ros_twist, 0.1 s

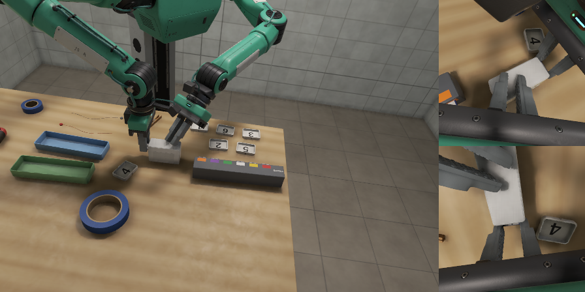R 481 -460 871, 0 0 -100, 67 -74 0, 23. L 536 -404 895, 6 -73 -68, -100 -8 -1, 12. Camera 1059 -814 1477, -48 57 -67, 70 71 10

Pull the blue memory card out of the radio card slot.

right_twist: {linear: {x: -0.042, y: -0.028, z: -0.001}, angular: {x: 0.00, y: 0.00, z: 0.00}}
right_gripper: {position: 0.017}
left_twist: {linear: {x: -0.003, y: -0.005, z: 0.000}, angular: {x: 0.00, y: 0.00, z: 0.00}}
left_gripper: {position: 0.012}
